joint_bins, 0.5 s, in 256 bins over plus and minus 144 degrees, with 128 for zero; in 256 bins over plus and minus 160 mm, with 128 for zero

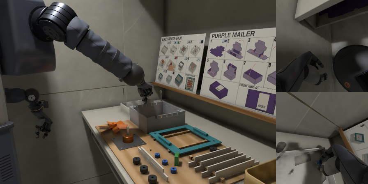R joints 45 30 -57 76 24 -55 30, 658 -203 845, 7 -17 -98, 98 21 3, 4, tips 16 33 124, 16 61 126, 7 44 66, -10 42 59, -22 40 54. L joints -40 13 -28 125 -18 -74 33, 155 129 737, -40 4 -91, -92 -3 40, 10, tips 15 -29 125, 15 -64 125, 6 -44 74, -10 -40 66, -22 -39 60. Torso joints 770. Base. Camera -427 -875 1189, 81 54 -22, 55 -83 -3

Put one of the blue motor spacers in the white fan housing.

127 127 128 125 127 131 128 15 127 123 129 127 134 129 128 128 128 128 128 128 128 128 128 128 128 128 128 128 128 128 27 128 128 128 128 128 128 128 128 128 128 128 128 128 128 128 128 128 128 128
